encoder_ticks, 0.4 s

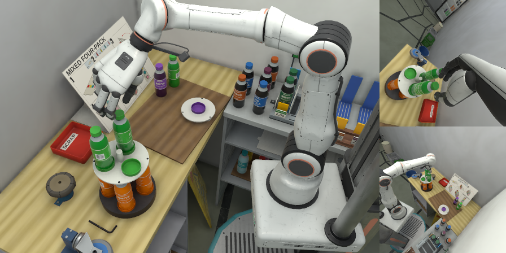R joints 20 0 96 18 75 -117, 610 -63 395, 28 -14 -95, 52 85 3, 49, tips 21 31 177, 34 102 178, 9 102 178, -14 57 94, -30 55 85. Torso joints 528. Camera 360 670 1125, 4 -67 -74, -100 -6 0
2273,2047,3145,2255,2896,721,49,21,31,177,34,102,178,9,102,178,-14,57,94,-30,55,85,528

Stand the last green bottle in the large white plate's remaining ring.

2356,2049,3103,2231,2943,719,50,21,31,177,34,102,178,9,103,178,-14,57,94,-30,55,84,528
